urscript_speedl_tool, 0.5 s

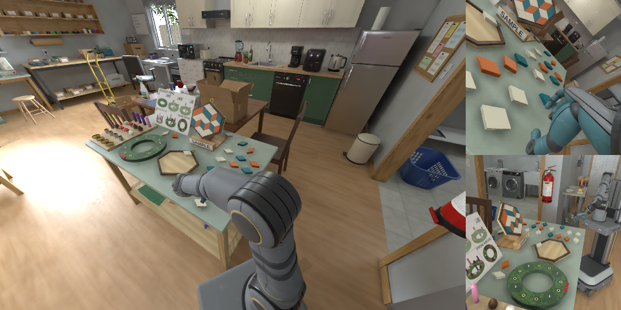R -101 561 413, -1 100 0, 55 0 84, 27, tips 13 12 91, 13 67 91, 5 36 62. Base. Camera 1449, 0 63 78, 100 0 0

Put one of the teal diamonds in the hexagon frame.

speedl(in_tool([0.000, 0.001, 0.000, 0.00, 0.00, 0.00]), a=5)
rq_move(171)
set_thumb([0.000, 0.000, 0.000])
set_index([0.000, 0.000, 0.000])
set_middle([0.000, 0.000, 0.000])
set_base([0.152, -0.249, 0.610])
